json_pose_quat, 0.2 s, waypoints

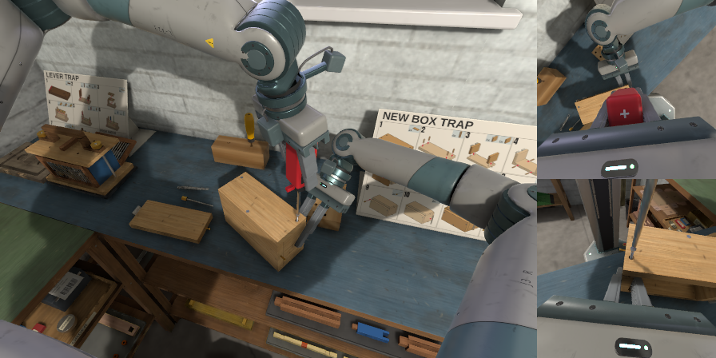R 492 -99 64, -62 35 -71, 49 87 0, 19. L 498 -104 280, 18 -16 -97, -64 -77 1, 42. Base. Camera 131 -166 636, 67 24 -70, 30 -95 -4
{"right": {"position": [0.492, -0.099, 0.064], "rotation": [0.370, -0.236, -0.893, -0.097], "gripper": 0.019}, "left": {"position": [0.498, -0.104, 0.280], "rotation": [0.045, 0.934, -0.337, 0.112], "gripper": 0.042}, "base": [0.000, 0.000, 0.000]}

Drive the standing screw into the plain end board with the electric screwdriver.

{"right": {"rotation": [0.368, -0.234, -0.895, -0.098], "gripper": 0.000}, "left": {"position": [0.498, -0.104, 0.262], "rotation": [0.038, 0.935, -0.336, 0.110], "gripper": 0.033}, "base": [0.000, -0.001, 0.000]}
